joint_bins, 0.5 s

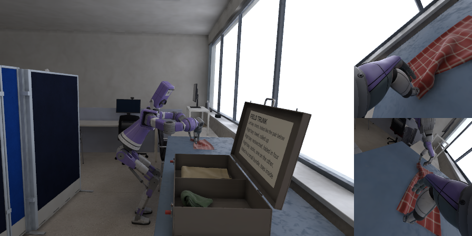R joints 115 60 -75 97 116 -74 -56, 506 -199 68, 1 0 -100, 2 100 0, 72, tips 15 4 124, 21 90 126, 4 91 126, -12 91 122. L joints 117 52 -87 131 44 -84 81, 506 127 43, 7 1 -100, -100 0 -7, 25, tips 15 -27 125, 21 -67 125, 4 -67 125, -12 -67 122. Torso joints 290. Base. Camera 307 -2293 543, 1 99 -12, 100 -1 3

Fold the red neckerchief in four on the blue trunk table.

130 128 125 127 131 128 124 192 128 128 128 128 128 128 128 128 128 128 128 128 129 128 129 128 129 128 128 112 128 131 128 128 125 128 128 124 128 128 124 128 128 128 128 128
